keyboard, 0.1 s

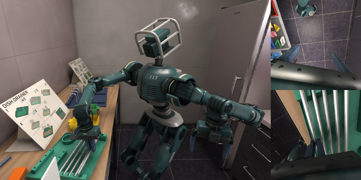R -199 544 594, 15 99 -1, -98 15 13, 9. L 301 432 475, 0 100 0, 96 0 -29, 110. Base. Camera 604, 1 35 93, 100 -3 0

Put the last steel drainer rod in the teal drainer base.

R> d1 f3 x9
